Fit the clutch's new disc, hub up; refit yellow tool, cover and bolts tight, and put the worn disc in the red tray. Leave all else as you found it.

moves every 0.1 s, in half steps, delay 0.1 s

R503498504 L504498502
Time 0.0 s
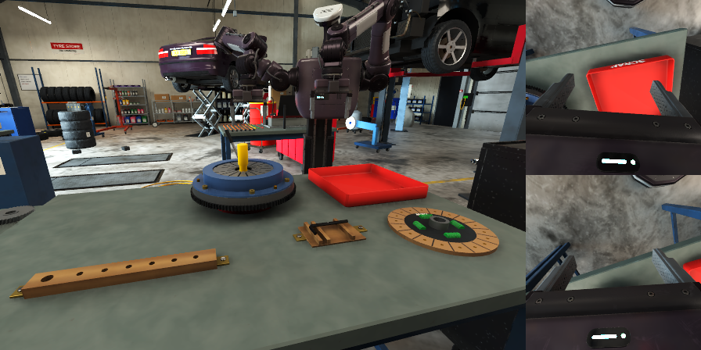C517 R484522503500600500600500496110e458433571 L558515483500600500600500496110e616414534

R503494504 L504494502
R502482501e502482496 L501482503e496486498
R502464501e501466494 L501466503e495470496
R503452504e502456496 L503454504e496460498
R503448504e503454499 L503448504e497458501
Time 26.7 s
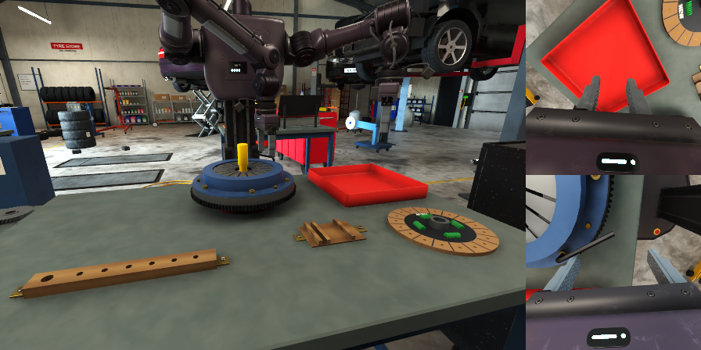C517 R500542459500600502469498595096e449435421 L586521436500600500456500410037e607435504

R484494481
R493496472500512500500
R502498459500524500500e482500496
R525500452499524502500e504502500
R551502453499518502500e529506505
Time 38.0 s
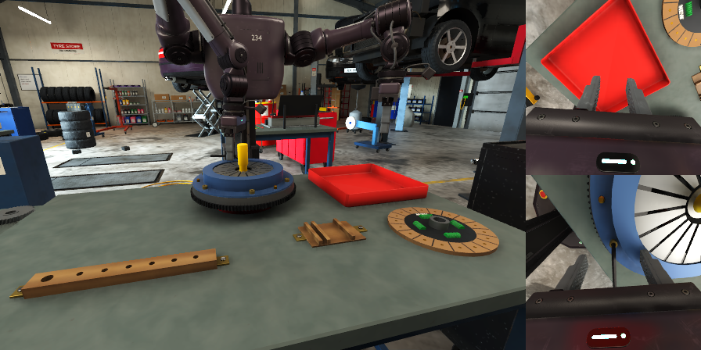C517 R475542449495600501482500402089e438413428 L586521436500600500456500410037e607435504

hold
R497500501
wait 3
R453498473487534485500
R415498446474562472500
R430498447474544470500e381512499
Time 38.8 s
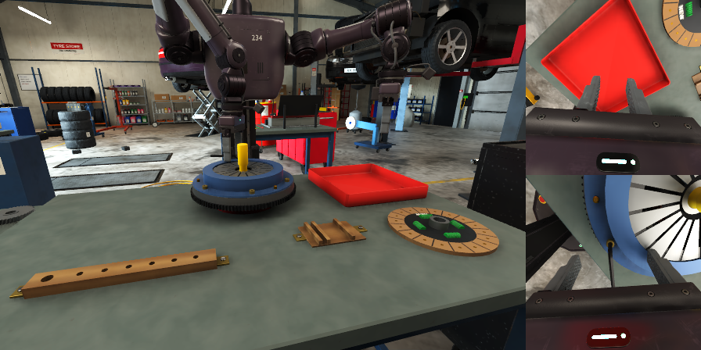C517 R469542445502600494465495406096e423413427 L587522436499600500456500410037e607435504

R469500459477514478500e406534493
R493500468485502490500e438538490
R506498478e471524495
R510494483e483510499
R510490485e486506502
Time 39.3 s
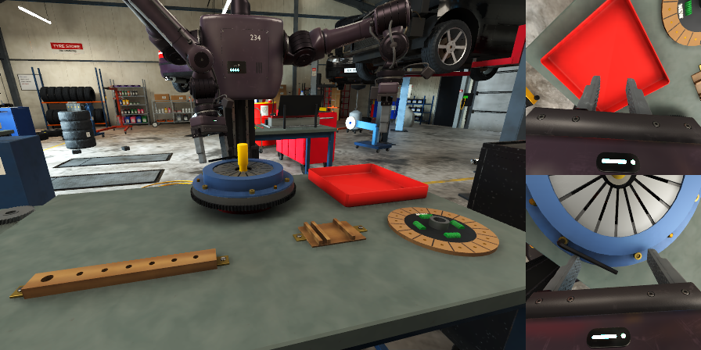C517 R463542435514597480452488413096e408419426 L586521436500600500456500410037e607435504

R504492491498500499500e491504500
hold
hold
hold
hold
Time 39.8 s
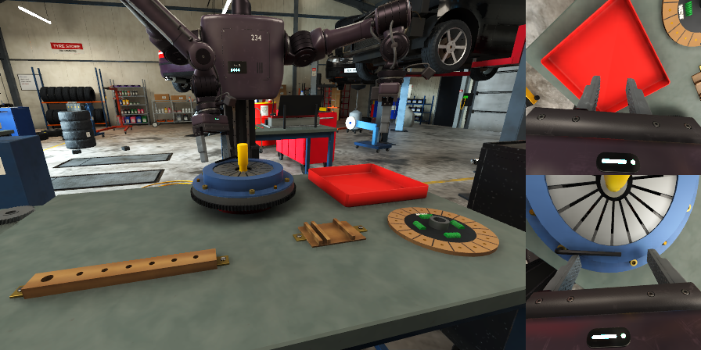C517 R464541433514597479452488413096e407420426 L586521436500600500456500410037e607435504

hold
R499500502
hold
hold
R519504484521500517500e520520485
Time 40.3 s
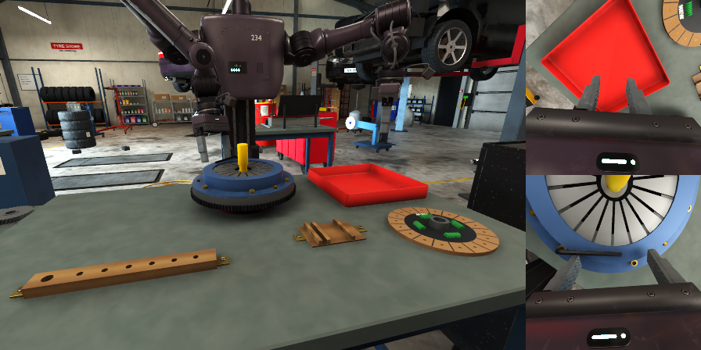C517 R464541433514597479452488413096e407420426 L586521436500600500456500410037e607435504

R541504475539500530500e550542470
R563502497529502523500e575536469
R570502534
R535498566500502500500
R487498578497506496500
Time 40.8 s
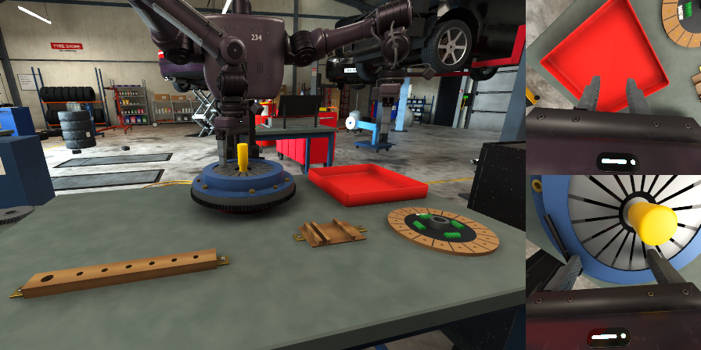C517 R478542437498600498453498412095e423427420 L587522436500600501456500410037e607435504

R434500550489510490500
R404500510482512482500e375526511
R426502478479508479500e363544519
R464502460476502480500e393546524
R490500464483500490500e439534515
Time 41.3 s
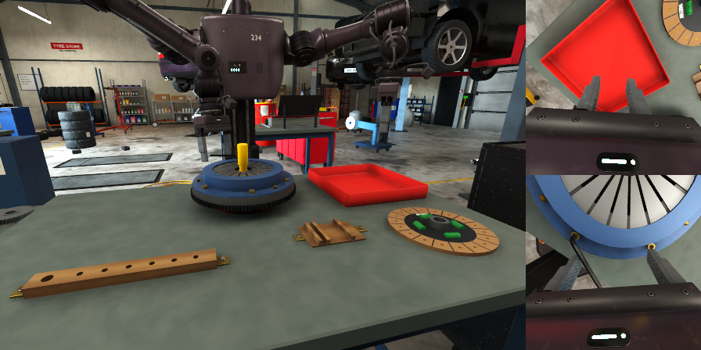C517 R462542440511598484446493416096e402432423 L586521436500600500456500410037e607435504

R504498478e478520505
R512494484e491510500
R511490485e496506500
R504494491
hold
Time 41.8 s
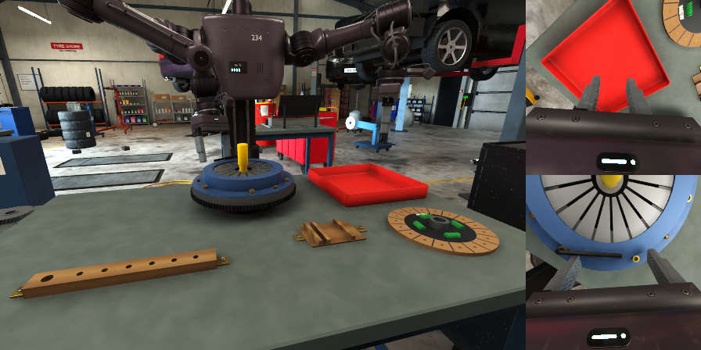C517 R464541434514597479446490416096e393438425 L587521436500600500456500410037e607435504

hold
hold
hold
R505502494523524513500
R518504491543546525500
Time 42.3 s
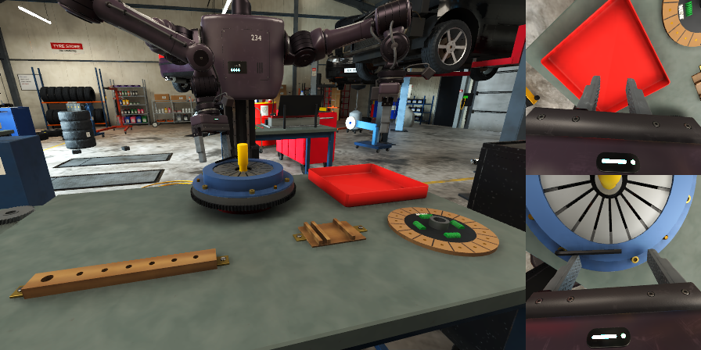C517 R464541434512598481444491418096e394438425 L586521436500600500456500410037e607435504

R545500504531538519500
R559498524510522507500
R542498551502516501500
R513498570498516499500
R470500568498514499500e501504498
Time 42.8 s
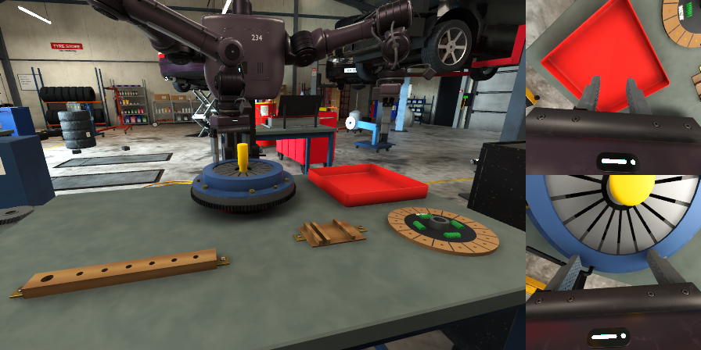C517 R475541440498600499424498435095e413438418 L587521436500600500456500410037e608435504

R436500549501514498500e458500509
R427502514501514498500
R433502482500514500500
R456500463502514501500
R479500457502512501500
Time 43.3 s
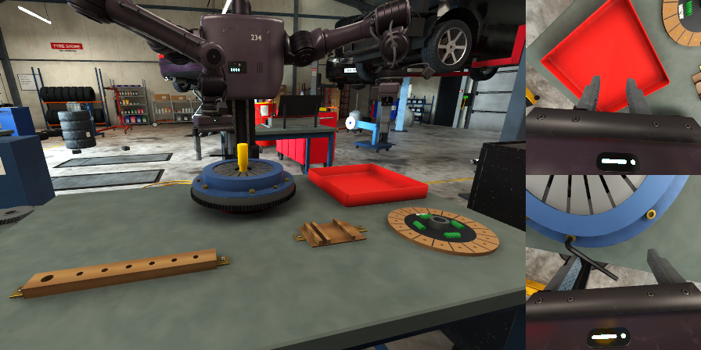C517 R459542444499600499415498448096e398439422 L586521436500600500456500410037e607435504

R494496466
R508492479497504501500
R525494485497514501500
R539498488500522500500
R554502504500520500500
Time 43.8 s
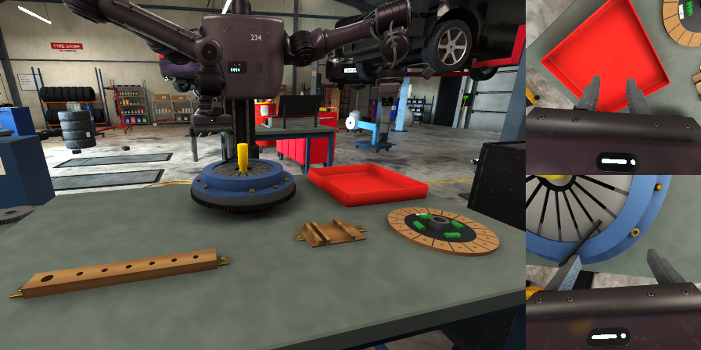C517 R462541437498600499410498456096e398438422 L586521436500600500456500410037e607435504

R559502524500516500500e573502477
R540500555501514498500e562504485
R509500578498514499500e541508489
R465500570498514499500e496510498
R431500542500514500500e449506509
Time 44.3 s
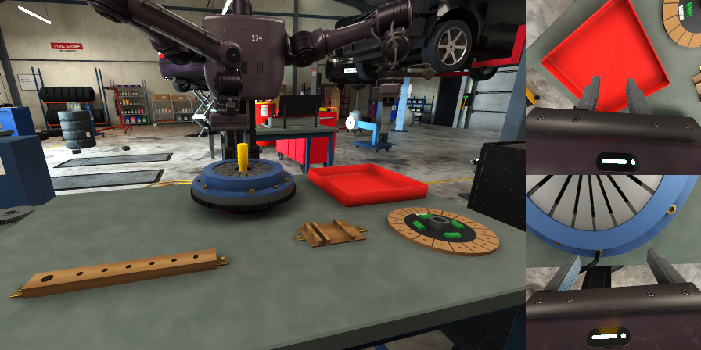C517 R471541449498600499405498470096e415440417 L587521436500600500456500410037e608435505

R427502500501514498500e419500521
R443502466501514498500e414496527
R484498446502514501500e456496517
R528494440499514502500
R558494468499514502500
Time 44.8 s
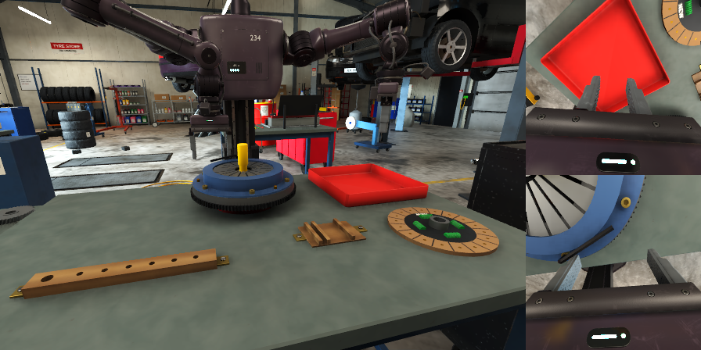C517 R459541443498600500401498484096e398440422 L586521436500600500456500410037e607435504

R566498505500514500500
R548500547500514500500
R522500575498514499500
R488500572498514499500
R469500552501512498460
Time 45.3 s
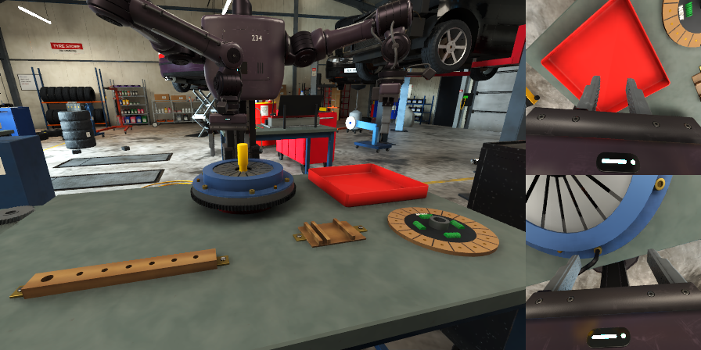C517 R470541453498600499400498499096e416442417 L587521436500600500456500410037e608435505

R493500519501508498460e501500498
R528500491501504498460e520494496
R547498480501500498500
R547496480
R528496489499500497460
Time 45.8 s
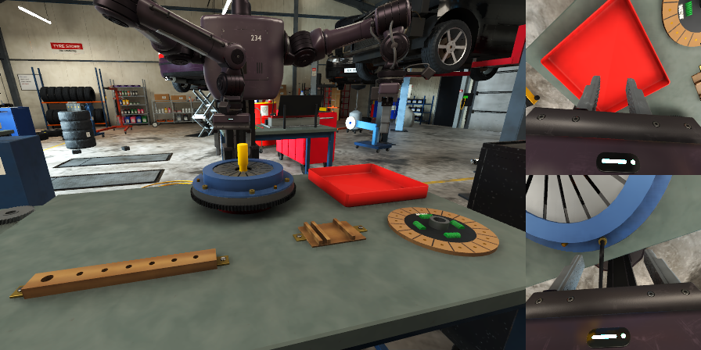C517 R475541453499600500400499503079e419442416 L586521436500600500456500410037e607435504

R506498501499500497460
R495500502499500497460
R495500502500500500460
R497500501500500500472
hold
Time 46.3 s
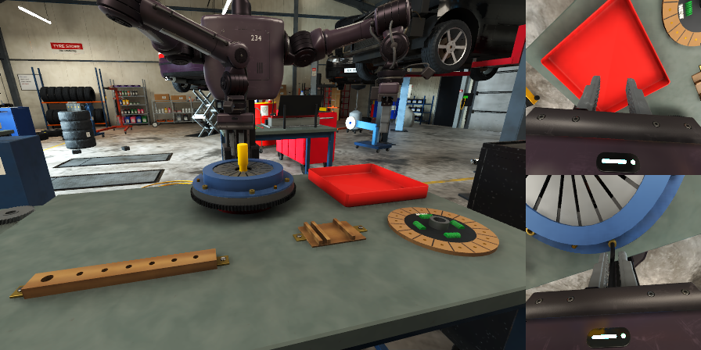C517 R478541452500600500400500503006e421442416 L586521436500600500456500410037e607435504

hold
R493498501502456501500
R489498499506410501500
R490498497506396501500e500480504
R491498496504396502500e507476503
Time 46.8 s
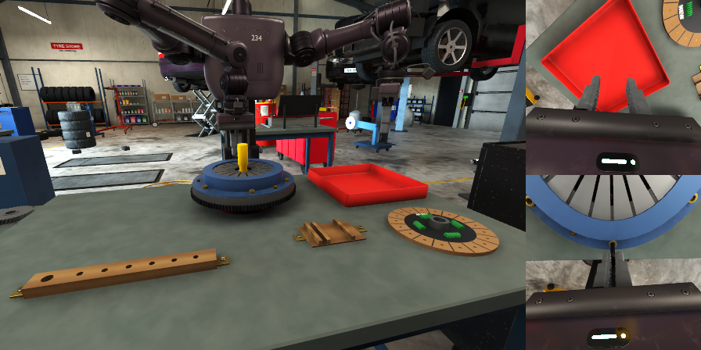C517 R476541451498600503413500451005e420439417 L586521436500600500456500410037e607435504

R491500496500396500500e511478505
R493498497500404500500
R495496497500440500500
R498494499
R497492501
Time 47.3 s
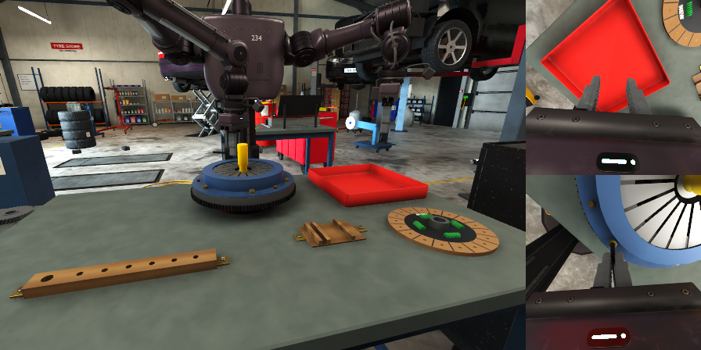C517 R475540450496600501462500408005e422435418 L587521436500600500456500410037e607435504

R499492502500500500500
R498490504
R491488500500506500500
R458478491500534500500
R424470479500566500500
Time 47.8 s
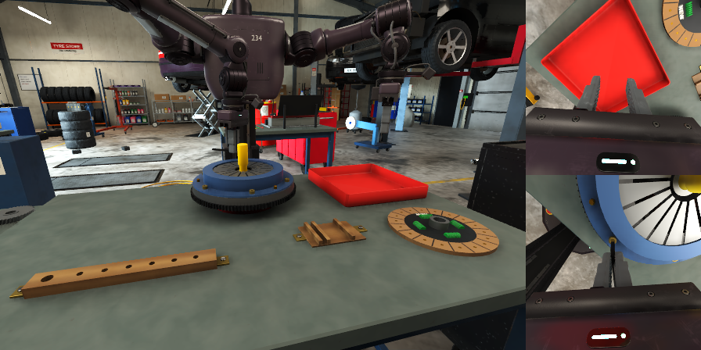C517 R472536449496600502452500412005e416433419 L587521436500600500456500410037e607435504

R416478462500578500500
R427492443500580500500e393506538
R451500426500580500500e422508534
R472500420499574502500e452510521
R487500449499546502500e480506510
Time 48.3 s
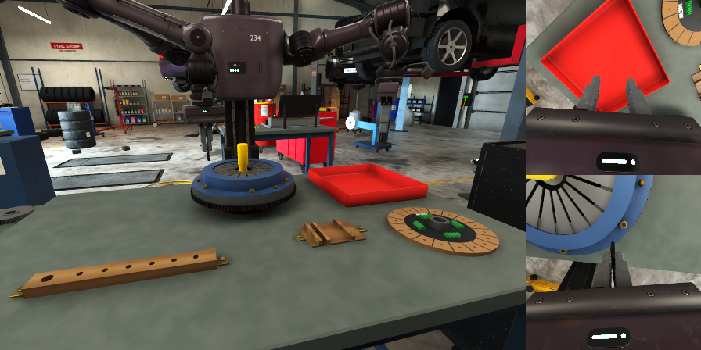C517 R455534432499600505405500470005e389435428 L586521436500600500456500410037e607435504

hold
R499498502
hold
hold
hold
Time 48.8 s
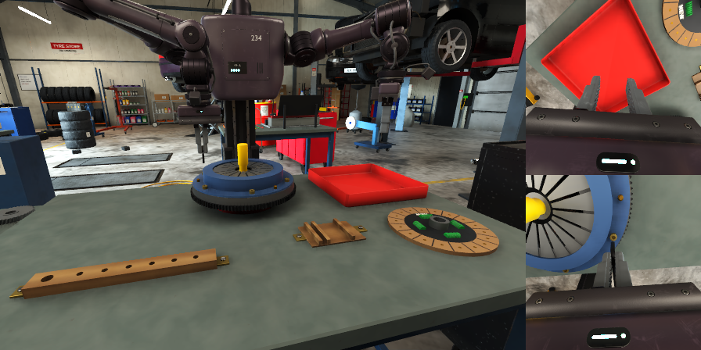C517 R455534430499600504403500476005e388435428 L586521436500600500456500410037e608435505

R498518499518500504500
R498532499532502507500
R498528499528502507500
R498518499516500503500
R499510502
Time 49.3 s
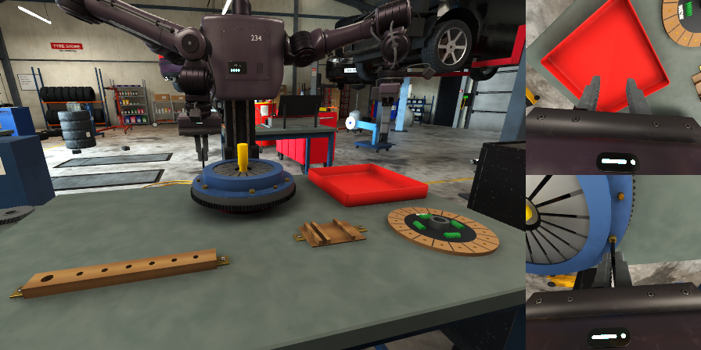C517 R455539429494597523403500477005e393438425 L586521436500600500456500410037e607435504

R499504502
R498502499
R500504496498498499500
R499504497488496497500
R496502503477496493500
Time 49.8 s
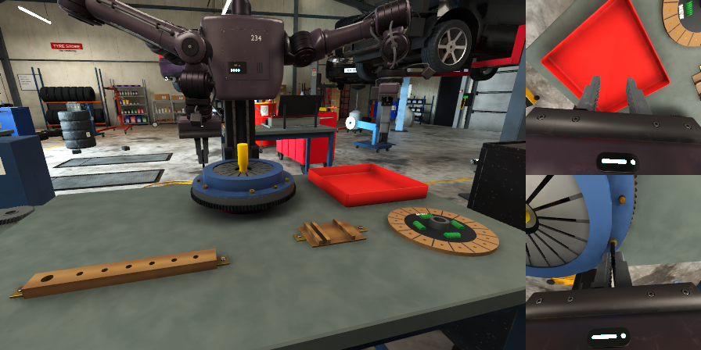C517 R455541429494597522403500475005e394439424 L586521436500600500456500410037e608435505

R497504507472502493500
R498504508474510494500
R499500506487506496500
R498500504496498498500
R498500504500496500500
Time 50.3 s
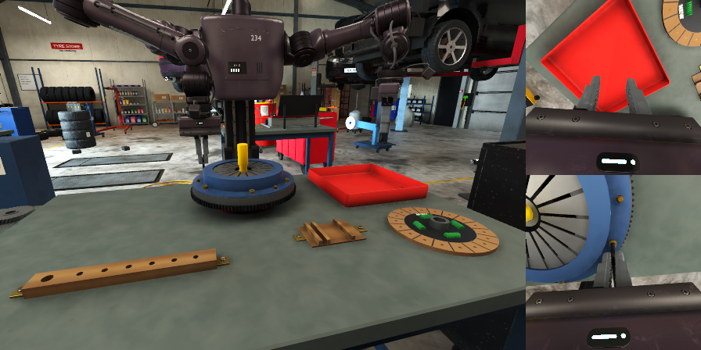C517 R455542430499600503403500478005e389439426 L586521436500600500456500410037e607435504

R498498504
hold
hold
R498502504501496498500
R496504503501486498500
R495502502500456500500e508490497
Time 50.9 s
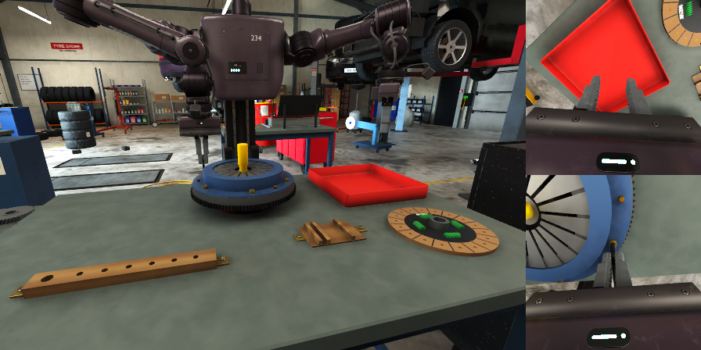C517 R455542430499600503403500475005e389439427 L586521436500600500456500410037e608435505

R493500501500424500500
R492500498500406500500
R493500497500402500500
R494500495500400500500e505506498
R495500496500408500540
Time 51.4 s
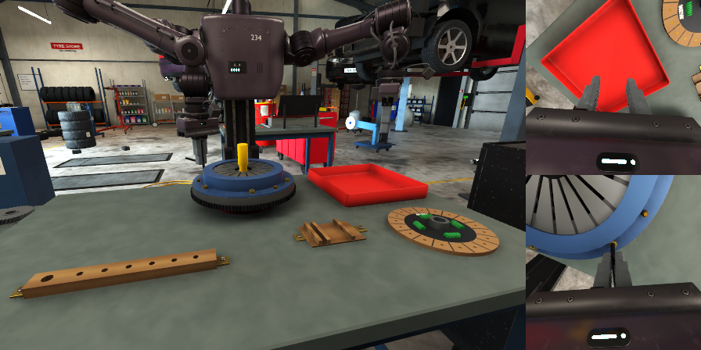C517 R453542429498600501441500419005e390437427 L586521436500600500456500410037e607435504

R496500498500442500540
R497500501500480500540
R499500502500498500540
R498500504500500500540
R499500502500500500540
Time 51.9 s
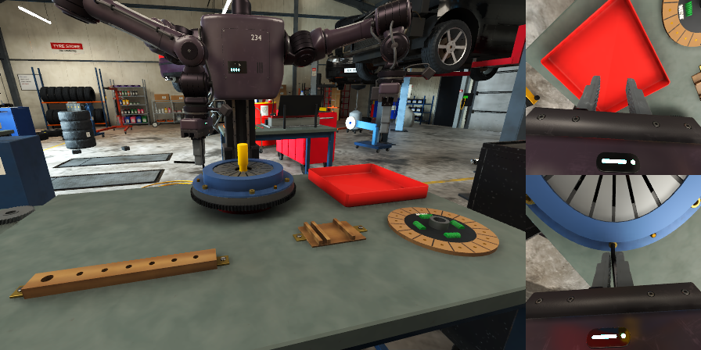C517 R453542428497600500482500402022e390437427 L586521436500600500456500410037e608435504

R497498501500500500540
R497498501500500500540
R499498502500502500538
R499500502
R499500502500500500500
